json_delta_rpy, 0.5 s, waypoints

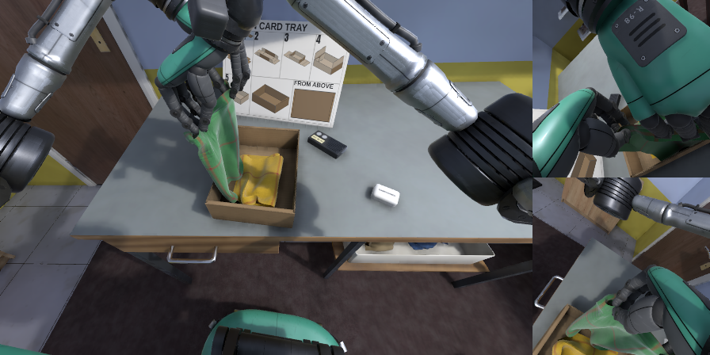R 428 167 1020, 0 1 -100, -1 100 1, 0, tips 16 43 123, 21 56 125, 4 55 125, -13 50 122, -28 53 109. L 538 146 1024, 0 0 -100, 1 100 0, 0, tips 17 -42 122, 21 -57 125, 4 -55 124, -13 -52 121, -28 -53 109. Base. Head 8 40. Camera 170 12 1222, 61 11 -78, 13 -99 -3

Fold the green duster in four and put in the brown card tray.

{"right": {"position": {"x": -0.7, "y": -33.6, "z": -9.1}, "rotation": {"roll": 0.5, "pitch": 0.0, "yaw": 1.0}, "thumb": {"thumb_x": 1.1, "thumb_y": 14.2, "thumb_z": -6.3}, "index": {"index_x": -0.7, "index_y": -11.2, "index_z": -4.2}, "middle": {"middle_x": 0.4, "middle_y": -3.6, "middle_z": -1.5}, "ring": {"ring_x": 0.0, "ring_y": 1.1, "ring_z": 0.1}, "little": {"little_x": 0.0, "little_y": -1.0, "little_z": 0.0}}, "left": {"position": {"x": 0.2, "y": -27.6, "z": -8.4}, "rotation": {"roll": -0.1, "pitch": -0.2, "yaw": 1.2}, "thumb": {"thumb_x": 0.7, "thumb_y": -13.0, "thumb_z": -5.2}, "index": {"index_x": -0.9, "index_y": 10.8, "index_z": -4.1}, "middle": {"middle_x": 0.5, "middle_y": 2.5, "middle_z": -0.8}, "ring": {"ring_x": 0.0, "ring_y": -0.7, "ring_z": 0.0}, "little": {"little_x": 0.9, "little_y": -0.8, "little_z": 0.0}}, "base": {"forward": 0.0, "left": 0.2, "turn_left": 0.0}}
